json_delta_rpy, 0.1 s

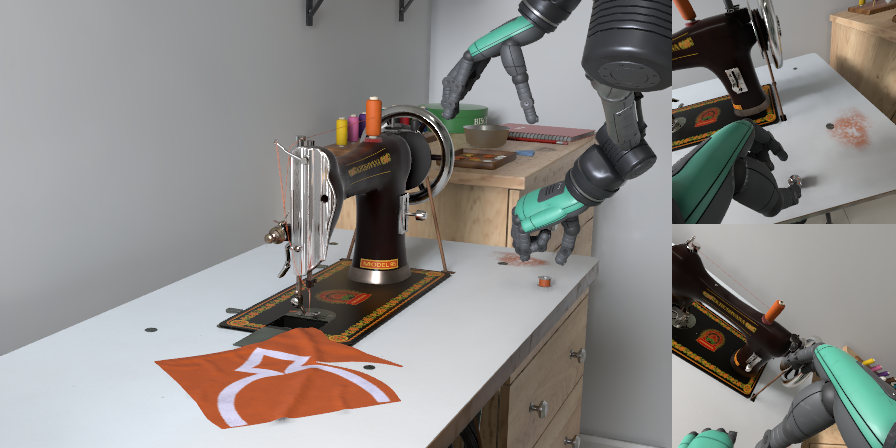R 546 55 243, 0 0 -100, 100 0 0, 96, tips 15 -12 123, 21 106 124, 4 106 125, -13 107 122, -28 104 102. L 467 32 47, 6 -42 -91, -99 -11 -1, 20, tips 15 -22 124, 15 -71 126, 6 -43 74, -10 -40 66, -21 -39 60. Camera 126 1478 399, 41 -89 -21, -91 -42 1

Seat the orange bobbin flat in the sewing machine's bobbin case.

{"left": {"position": {"x": -0.8, "y": -2.4, "z": -1.8}}}
